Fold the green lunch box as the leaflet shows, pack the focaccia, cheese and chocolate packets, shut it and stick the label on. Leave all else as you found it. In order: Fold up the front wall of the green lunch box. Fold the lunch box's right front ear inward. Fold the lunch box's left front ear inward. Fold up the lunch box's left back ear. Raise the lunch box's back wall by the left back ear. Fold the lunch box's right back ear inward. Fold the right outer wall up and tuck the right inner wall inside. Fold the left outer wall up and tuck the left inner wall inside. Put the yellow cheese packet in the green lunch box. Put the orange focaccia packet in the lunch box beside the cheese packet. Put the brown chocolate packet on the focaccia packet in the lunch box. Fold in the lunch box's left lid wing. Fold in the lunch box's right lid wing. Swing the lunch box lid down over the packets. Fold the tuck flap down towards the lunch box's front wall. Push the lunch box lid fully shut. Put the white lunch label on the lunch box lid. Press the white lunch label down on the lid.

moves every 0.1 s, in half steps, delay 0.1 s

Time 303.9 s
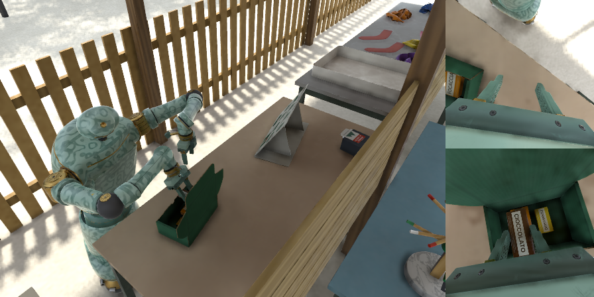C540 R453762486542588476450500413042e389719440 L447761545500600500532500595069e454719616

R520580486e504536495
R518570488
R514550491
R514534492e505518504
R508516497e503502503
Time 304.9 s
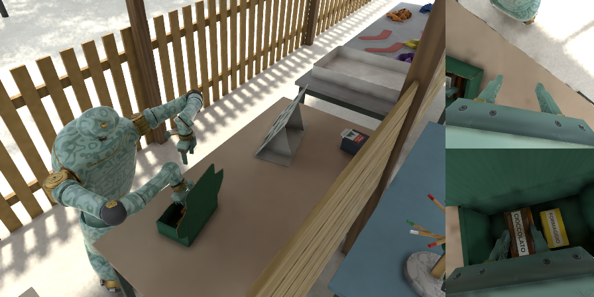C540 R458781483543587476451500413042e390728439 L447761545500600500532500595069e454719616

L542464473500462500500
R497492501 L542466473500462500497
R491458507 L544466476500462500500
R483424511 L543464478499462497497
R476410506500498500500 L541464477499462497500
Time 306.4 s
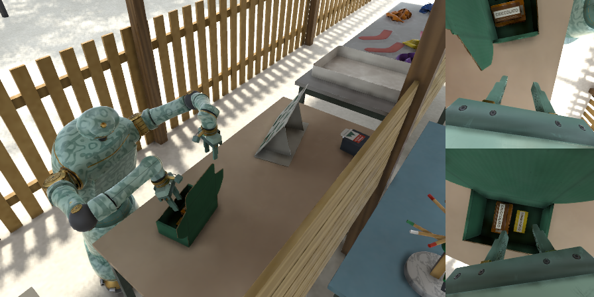C540 R442754468536593493492495400051e371713421 L477736522500600500437500578051e456704588

R464474450499466513500 L517478451500462500500
R463474451499466513500 L517480455501462498500
R465474452499464513500 L520484458498466499500
R465472452499464513500 L529494453486478508500
R463474451499464513500 L535502449476492512500
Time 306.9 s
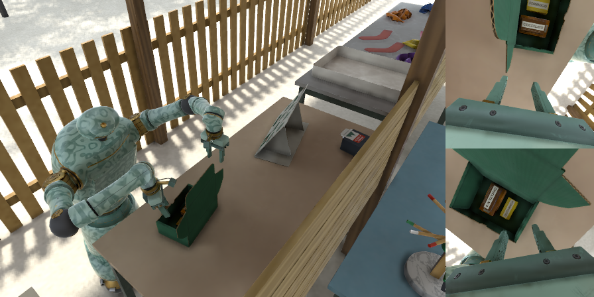C540 R433747455526596502525496403051e359710415 L482731509499600500415499553051e453700571

R467474451498464512500 L526504465479500509500
R471472452498464512500
R482470459498464512500
R497470464496466511500
R517472468494466510500 L499500502500500500500
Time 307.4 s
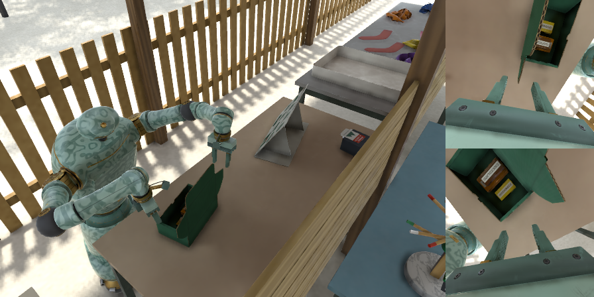C540 R425740442514599508555499416051e353705413 L487731502493599488413500550051e453703565

R530470473492464510500
R540470479491464507500
R548470482489464506500
R547474484491464507500
R547480484494466504500
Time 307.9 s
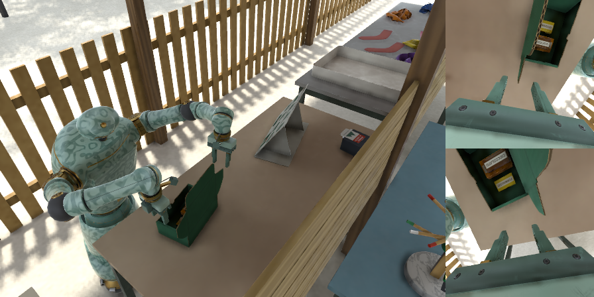C540 R434732435504600504578500438051e363697423 L487731502493599488413500550051e453704565

R555492485507478494500
R559502486520492486500 L498498499
R540504490517500489500
hold
R502498501501500498500
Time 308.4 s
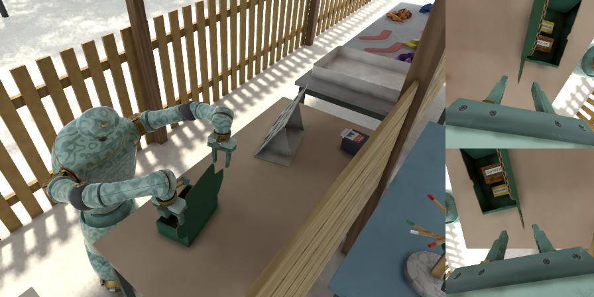C540 R447730431506599512587500451051e375698433 L487732502493599488413500550051e453704565

hold
hold
hold
R502522505 L498524499
R505548508 L497548497
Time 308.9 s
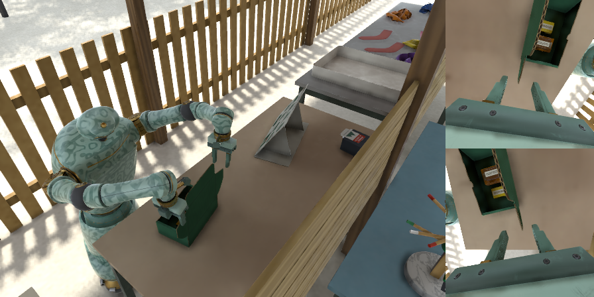C540 R447730431507599513587500451051e375699433 L487732502493599488413500550051e453704565

R507560509 L498560495500498500500e521546517
R504552506 L496550494e517540513
R500528506 L494528498498500499500e512528509
Le505510504
R498500499
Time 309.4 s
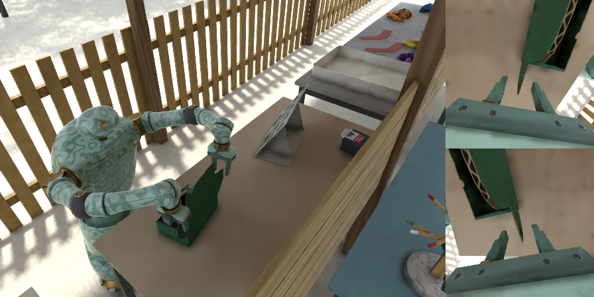C540 R449742433507599512587500451051e374704428 L486743501493599488413500549051e457712568

hold
hold
R499500502500500500494 L499498502500500500494
hold
R499498502500500500494 L499498502500500500494
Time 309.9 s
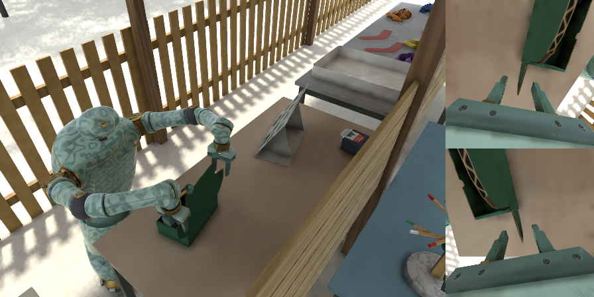C540 R449743433507599512587500451045e374705428 L486744501493599488413500549045e457712569

hold
R497498501500500500494 L498498499500500500494
hold
R498498499500500500494 L497498501500500500494
hold
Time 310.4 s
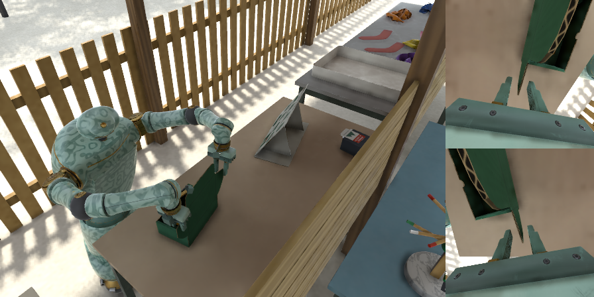C540 R449743433507599513587500451033e374705428 L486743501493599488413500549033e457712568

R499498502500500500494 L499500502500500500494
hold
R499498502500500500494 L498498499500500500494
hold
R498498499500500500495 L499498502500500500495
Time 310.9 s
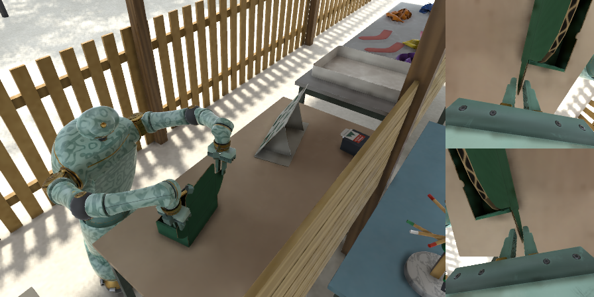C540 R449743433507599513587500451015e374705428 L486744501493599488413500549015e457712568

hold
R498498499498500499497 L499498502500500500497
hold
R499498502500500500497 L498498499500500500497
hold
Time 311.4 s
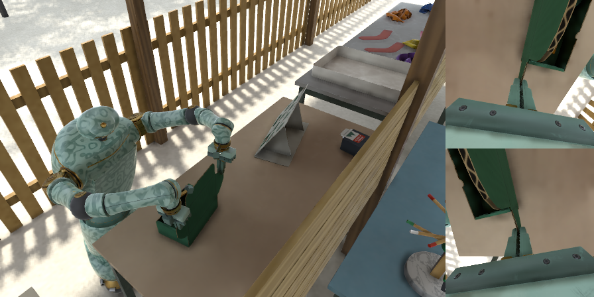C540 R449742433507599512587500451003e374704428 L486743501493599488413500550004e457712568

hold
R493500506501516498500 L493498502501484498500
R489500511501532498500 L486500503501468498500
R487500512500538500504 L483500504500460500504
R489498513502538501500 L481500504500460500500
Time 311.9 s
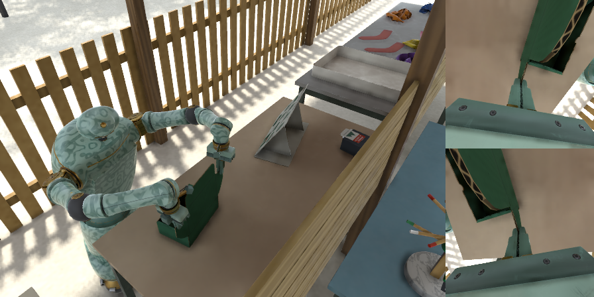C540 R447743433509599511581499442002e372704426 L485743501495599487408500540002e458713570

R488498515502540501500 L481500504500460500500
R488500515500540500500 L482500502500462500500
R490500515501540498500 L482500502498462499500
R492500516501540498500 L480500501498460499500
R491500518501540498500 L479500498498460499500
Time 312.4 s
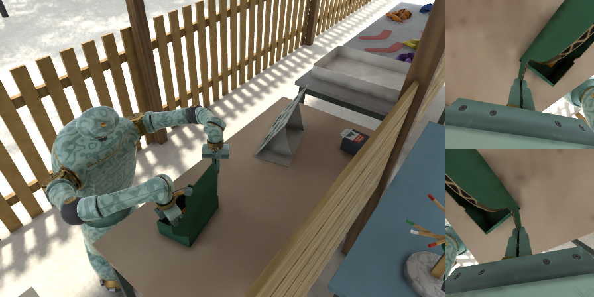C540 R445743436512599507556499417002e368705423 L481743502500599486400501506002e459715574

R491500518501538498500 L479500498498460499500
R491500518501538498500 L479500498496460499500e505518504
R490500520501540496500 L479500498496462499500
R490500520500540496500 L480502497495462496500
R490502520500538494500 L478502496493462495500
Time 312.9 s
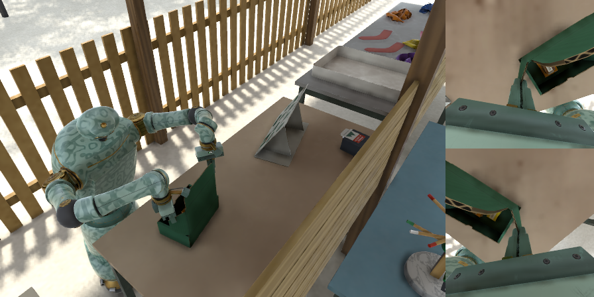C540 R443743441517599502524498403002e365705420 L477744502507599485405502470002e460719576

R492502521499538491500 L478504496493462495500
R492502521499538491500 L478504496491462495500e501504503
R492502521499538491500 L478504496491462495500
R492504521500538489500 L478504496491462495500
R490506520501536487500e498514493 L478506496490464494500e501504503
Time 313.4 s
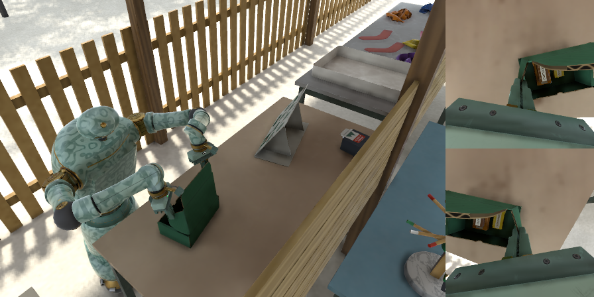C540 R441744446523597493489496401002e364705419 L471745501518597484421504439002e461720577

R490506520499534485500 L477508498486466491500e501500509
R490508522498534482500 L477510500485466490500e501496515
R490510522499534480500 L477512500483466489500e501502509
R488512521498532478500 L477514500482468487500e501502509
R486514520497528475500 L476516501480472484500e500500506
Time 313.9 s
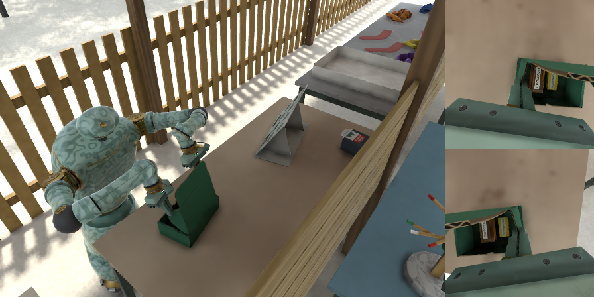C540 R438746451534592483459498409002e363708417 L466747500532593480443502418002e461720579

R482518519494522472500 L474520505478478479500e500496517
R480524518491516469500 L474526507478486474500e500494522
R479530516487510467500 L477530510479492471500e498488521
R480532514484504468500 L479532511480496469500e496480516
R479532511482500468500 L480534512481498467500e493474506
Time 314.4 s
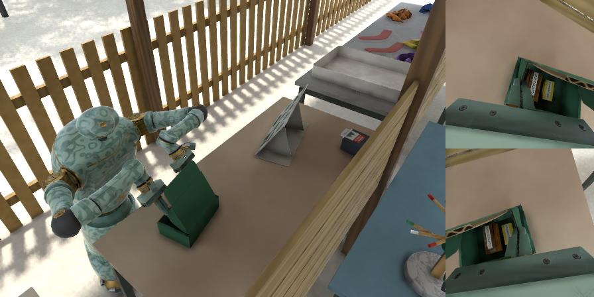C540 R434752455554578468444505417002e361711415 L459753501554579471457496410002e461719583

R479530511482500469500e502488505 L480532512482500469500e486450497
R486518508490500481500e503482508 L486520508488500480500e489458496
Le493478495
hold
R500498500500500500500
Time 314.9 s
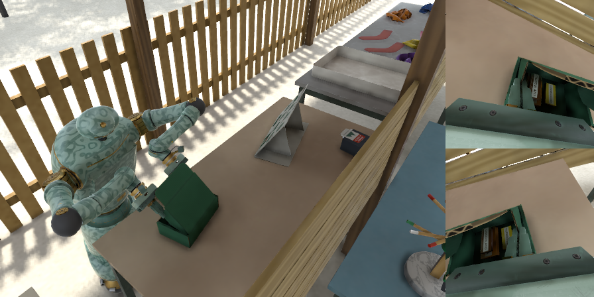C540 R431758457568561460446506416002e362710416 L456759503569562462456494410002e459711583

hold
hold
L500500500500500500516
hold
hold
L499498502
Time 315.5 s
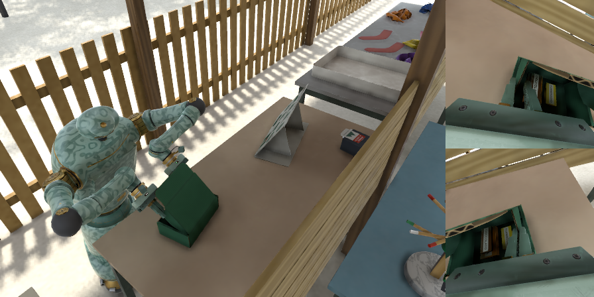C540 R431758457568562460446506416002e362710416 L456759503569562462456494410018e458711583

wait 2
L495494502
L478470517507506505500e488464515
L464446533517510511482e480448535
L476434545521510519500e481460559
L502438546519506524500e483478566
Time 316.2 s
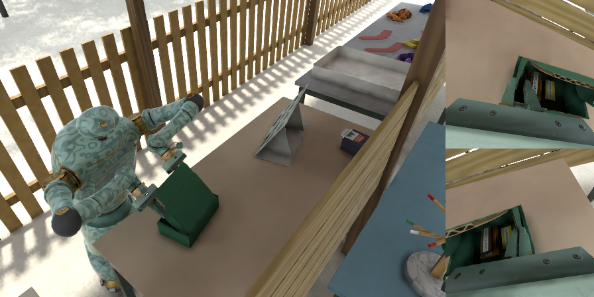C540 R431758457568562460446506416002e362710416 L453754507566566463453497412009e456705587

L525436531516502525500e487486555
L532428510514502525500
L530430488513502522500
L522438470509502521500
L495458447498506521500
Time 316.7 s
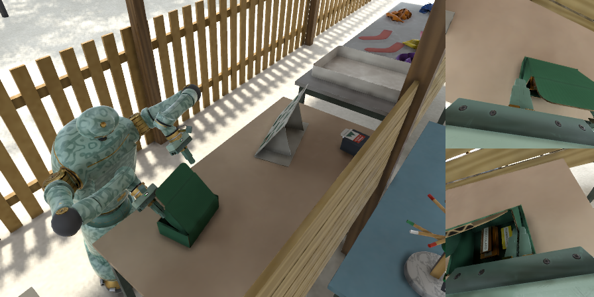C540 R431758457568562460446506416002e362710416 L457737512548583472450500413000e453700596

L466482431491510522500
L446506434491510522500
L440520449495506519500
L459516472498504512500
hold
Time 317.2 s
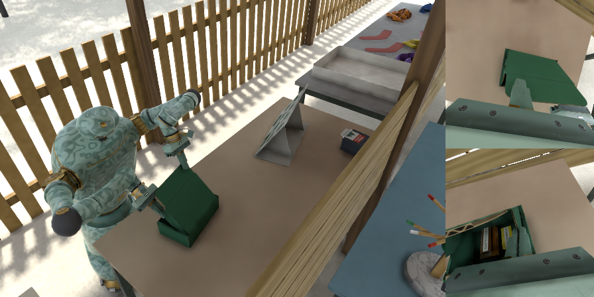C540 R431758457568562460446506416002e362710416 L449733497529590467446487417000e454700583

hold
hold
R500500500500500500520
hold
hold
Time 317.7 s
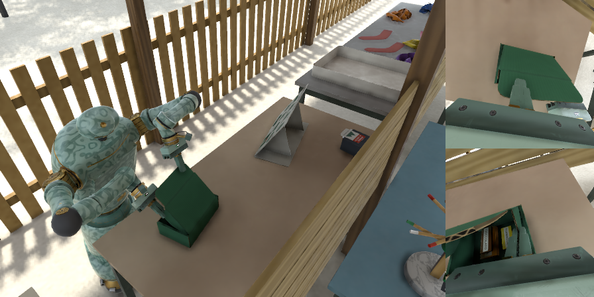C540 R431758457568562460446506416008e362710416 L447734496527590467446486417000e454700582

R497498501
hold
hold
R486506508502498505500e496496499
R464520521505494515500e493484502
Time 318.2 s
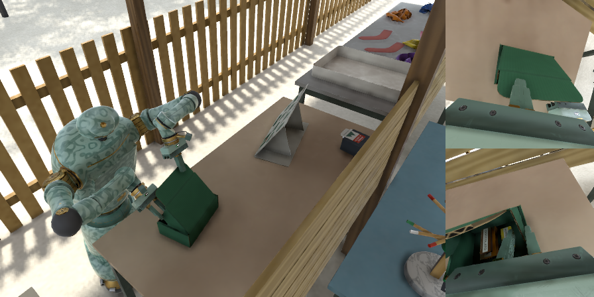C540 R431758457568562460446506416022e362710416 L447734496527590467446486417000e454700582

R448526512507492522500e478488491
R447522486507492522500
R455514450505494519500
R463504424503496514500
R475496409504498512500
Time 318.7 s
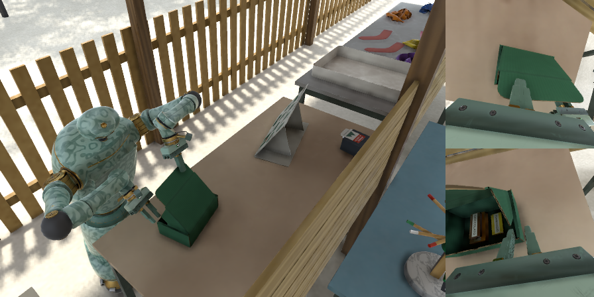C540 R420763455559573467450502413022e352710411 L448734496527590467446486417000e454701582

R491494407506500513500
R516498418509500516540
R545504438516498519540
R569508454521498523540
R582512465525498525540e565502514
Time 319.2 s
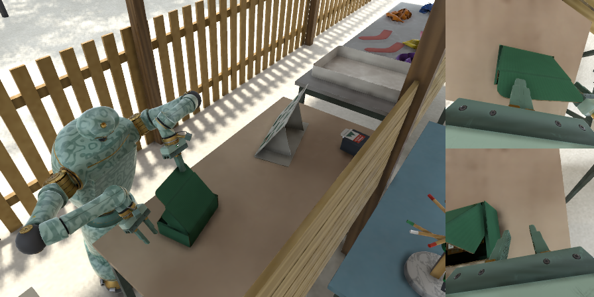C540 R421763434549583475451502413055e336716404 L447734496527590467446486417000e454701582

R589514470525498525537e579500522 L489514506501500503500
R588514472526498523500e589502530 L470540516502500505500
R585514479524498522508 L459562523503500508500
R582512493522498521500 L459568523505500508500
R574512520517498517500 L462572522505500508500
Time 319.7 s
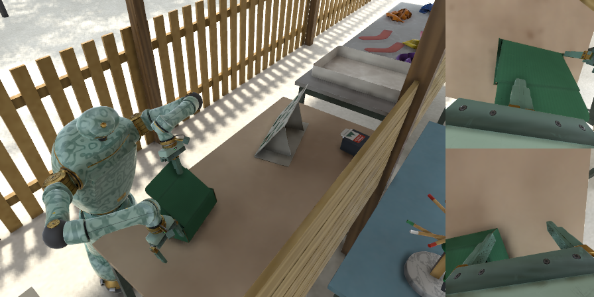C540 R443767425529596496452511413108e357717411 L443741499525591468446485417000e456704583

R565512549510498508500 L467576519505500508500
R558512572504498501500 L472580517505500510500
R553512585502498501500 L478580513506500511500
R550512592502498501500 L486564508506500511500
R548512591503498499500 L494532504
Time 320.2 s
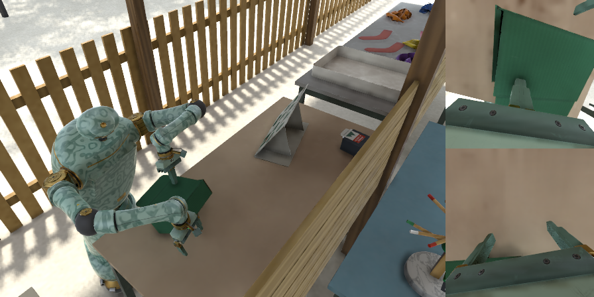C540 R460770438521598506452516413108e377720424 L435761503517595472448485416000e460714582

R542512585501498496500
R533514575498498493500
R520522553493498484500
R508532524486500475500
R506538500484500468500
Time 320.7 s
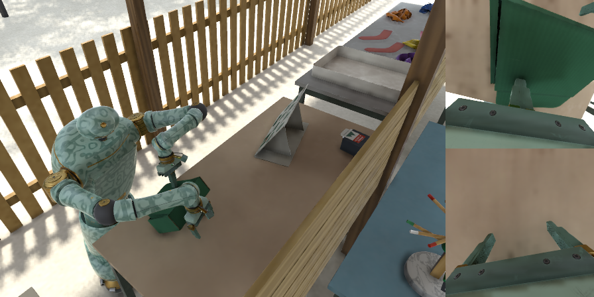C540 R470775458525597505455517412108e387722435 L434765504514595473448484416000e460717582

R514540491482500468500
R516532493486500475500
R510516497494500487500
hold
R498498499
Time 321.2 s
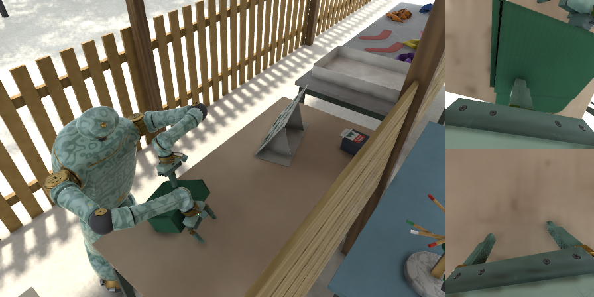C540 R473783457546589494458516410108e383728429 L434765504514595474448485416000e460717582

hold
hold
L492522503501500503500
L485542505502500505500
L483554506504500506500
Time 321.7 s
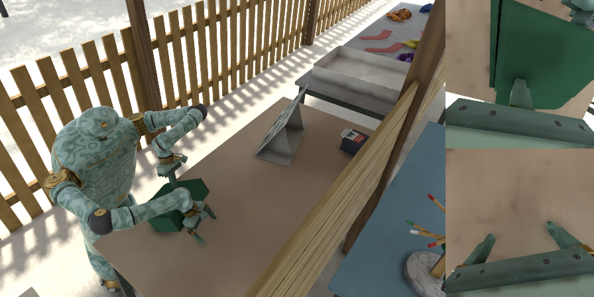C540 R473783457546588494458516411108e383728429 L433768504513596474448485416000e460718582

L483558506504500506500
L491560501506502507500
L502552494507502509500
L511504494500500500510
L511504494498498499505
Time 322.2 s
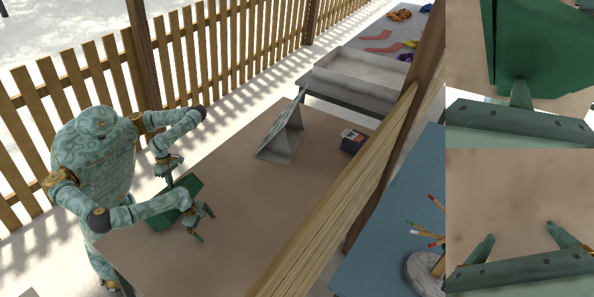C540 R472783458546588494458516410108e383728429 L429769506512596474448484416000e461720582

hold
hold
hold
hold
R499486502506500513500
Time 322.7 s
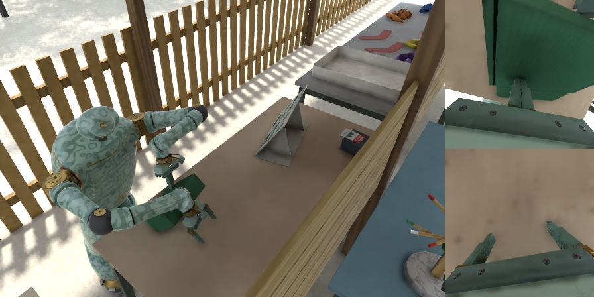C540 R473783457546588494458516411108e383728429 L430769505513595473448484416000e461720582

R498468506512498524500
R491460512516498530500 L503508499
R483464515515498527500
R487478512510498519500 L508508497
R496492505503500508500 L513506494
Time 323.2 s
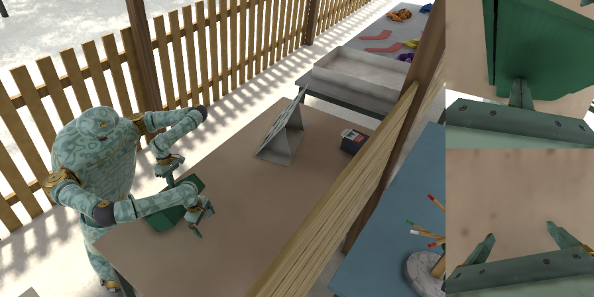C540 R471775459528596505456517412108e386723434 L430769505513595473448484416000e461720582

R500500500 L519506490
L524506488502500501500
L527506487
L527508485
L527510485
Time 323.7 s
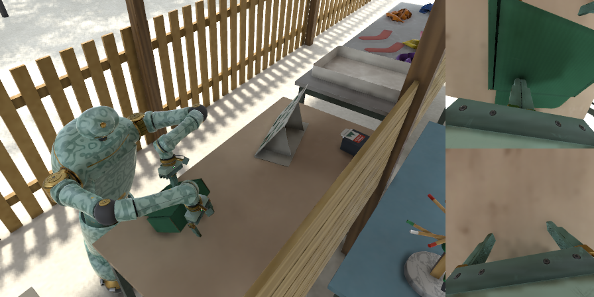C540 R470775460526596505456517412108e387722435 L436768502514595473448484416000e461719582

L527512487
L524514488
L521514489
L518514492
L516514491
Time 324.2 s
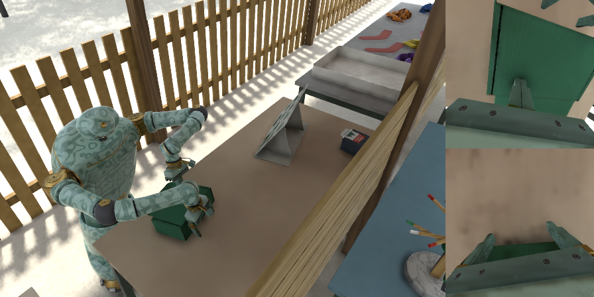C540 R470775460526596505456517412108e387722435 L442769499514595473448484416000e461720581

L514514492
L511514494
L508514497
L508512497
L510512495
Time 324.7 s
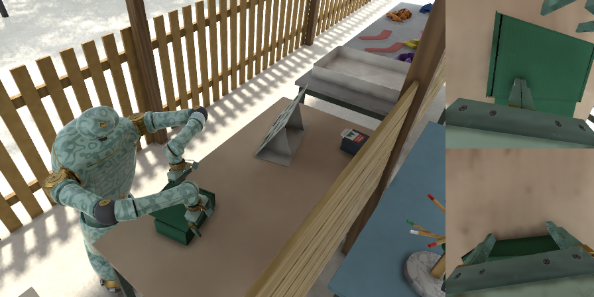C540 R470775460526596505456517412108e387722435 L445770497513596474448484416000e461721580

L510514495
L508514497
hold
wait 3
R504502500
R504504500
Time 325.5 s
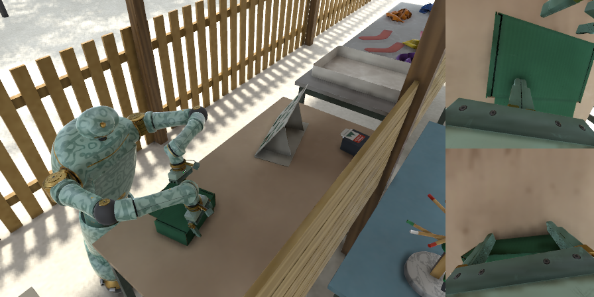C540 R470775460526596505456517412108e387722435 L446770497513596474448484416000e461721580

hold
hold
hold
R493516502494500489500
R487532506486500475500
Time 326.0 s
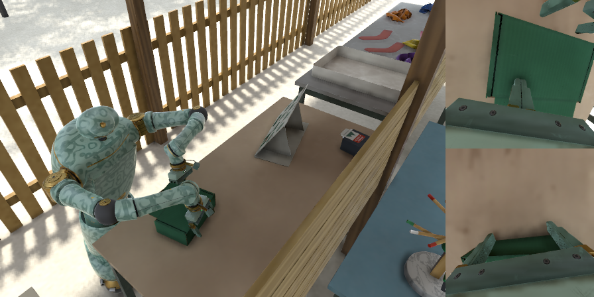C540 R471776460527596505456517412108e387723436 L446770497513596474448484416000e461721580

R496540500484500470500
R510536495485500471500 L503510499
R513524494492500482500 L486492509
L464474522
L444466534
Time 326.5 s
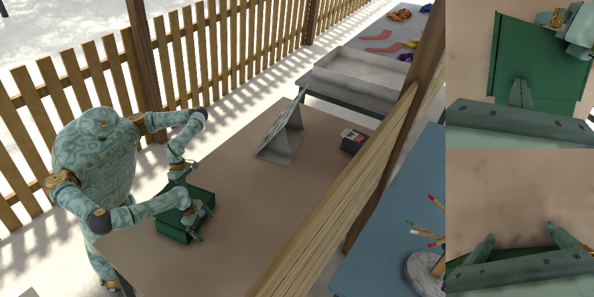C540 R471784459546589494459515410108e382727428 L444769498513596474448484416000e461721580

L436474540501500498500
L445504532
L462528522
L480526512
hold
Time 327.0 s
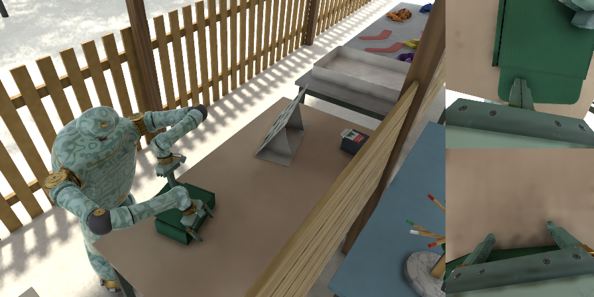C540 R471784459546589495459516410108e382727428 L431768505514596474448485416000e461719582

hold
hold
hold
R499500502
hold
R499500504
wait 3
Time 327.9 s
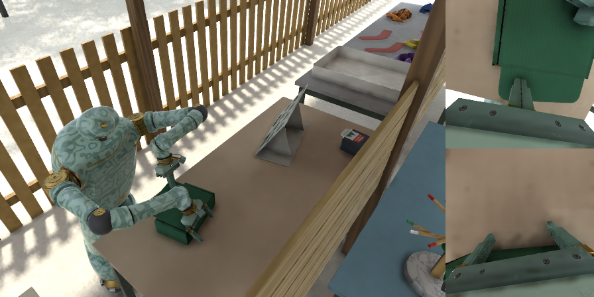C540 R471784460546589494459516410108e382727428 L431769506513596474448485416000e461719582

L492514503502498501500
L485528505503498503500
L483536506
R498500499 L483536506503500503500
L484532507504500506500
L490520505
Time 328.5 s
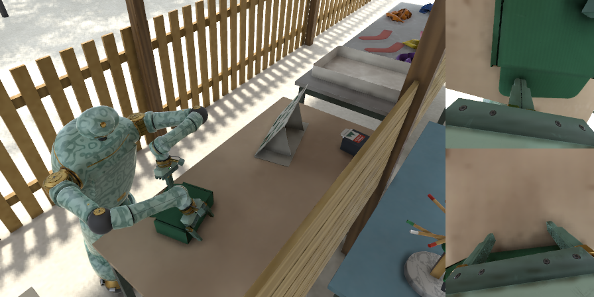C540 R470783460546589494459515410108e382726429 L429773506513596475449485415000e461722581

L495490502508500514500
R501502498 L490458498512500520500
R495490502506500507500 L469452490512500520500
R487480506512500518500 L444464483509500516500
R484476509514498525500 L428480476506500513500
